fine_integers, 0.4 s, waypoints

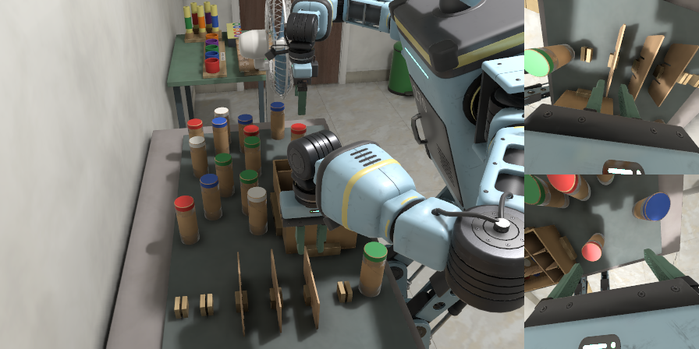R 377 -244 186, 1 0 -100, 0 -100 0, 110. L 397 293 144, 0 0 -100, 100 9 0, 26. Base. Camera 475 909 752, 1 -81 -58, -100 1 -3
37664,-24434,18598,31413,-9,165,11000,39729,29312,14382,21175,23168,23,2618,0,0,0

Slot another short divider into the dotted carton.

37669,-24393,18600,31412,-7,167,11000,39513,31420,8594,21272,23084,11,2618,4,0,0
